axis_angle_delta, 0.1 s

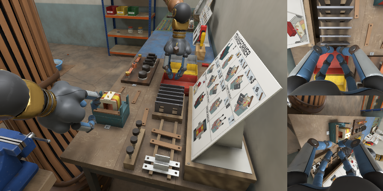R 476 -236 185, -6 71 -71, 66 56 50, 35, tips 0 -28 179, 27 0 179, 0 27 179, -27 0 179. L 686 196 131, 1 -18 -98, -65 -75 13, 20, tips 0 20 179, 20 0 179, 0 -20 179, -20 0 179. Base. Camera 788 -573 542, -27 77 -58, 95 32 0

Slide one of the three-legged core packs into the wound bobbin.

right position: 0.0 0.0 0.0; gripper: 3.6; thumb: 0.0 0.1 0.0; index: 0.0 0.0 0.0; middle: 0.0 0.0 0.0; ring: 0.0 0.0 0.0
left position: 0.0 -1.4 -1.1; gripper: 2.0; thumb: 0.0 0.0 0.0; index: 0.0 0.0 0.0; middle: 0.0 0.0 0.0; ring: 0.0 0.0 0.0
base: 0.0 0.0 0.0
